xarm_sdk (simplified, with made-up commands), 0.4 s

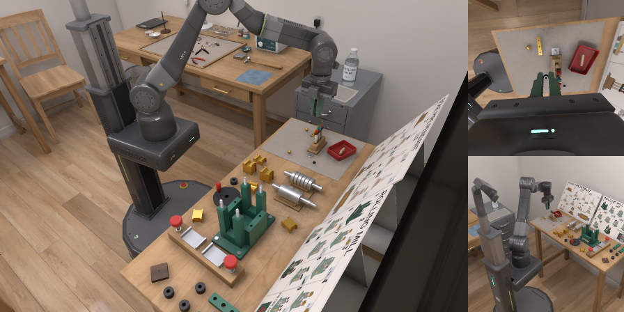R 639 208 129, 0 0 -100, 99 -16 0, 11. Base. Camera 900 -751 753, -42 64 -64, 87 49 -7
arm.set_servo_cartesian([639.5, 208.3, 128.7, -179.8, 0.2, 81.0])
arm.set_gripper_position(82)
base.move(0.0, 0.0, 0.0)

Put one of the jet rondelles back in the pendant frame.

arm.set_servo_cartesian([669.3, 194.2, 131.4, -179.9, 0.2, 81.0])
arm.set_gripper_position(0)
base.move(0.1, 0.1, 0.0)
